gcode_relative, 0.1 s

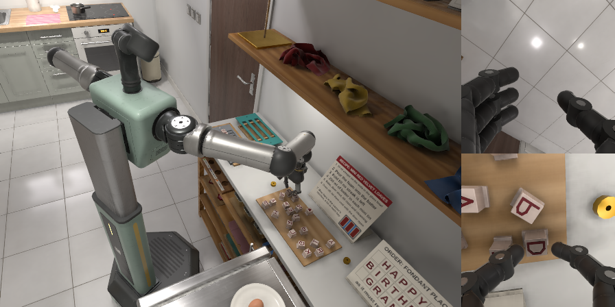R 473 -515 78, 3 6 -100, 42 90 7, 28, tips 0 -24 144, 23 101 130, 0 21 146, -23 102 130. L 250 699 -5, -1 0 -100, -19 98 0, 40, tips 0 29 145, 23 -28 147, 0 -28 147, -23 -28 147. Base. Camera -474 -857 1104, 60 45 -66, 64 -76 6

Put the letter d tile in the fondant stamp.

T1 G91 G1 X0.5 Y-0.1 Z-2.7 A0.0 B0.0 C-0.2 S13.8
T1 M100 (thumb) 0.0 7.0 -1.5
T1 M100 (index) 0.0 -2.1 2.4
T1 M100 (middle) 0.0 -10.0 -3.1
T1 M100 (ring) 0.0 -1.7 1.8
T2 G91 G1 X0.0 Y0.0 Z0.0 A0.0 B0.0 C0.0 S40.0
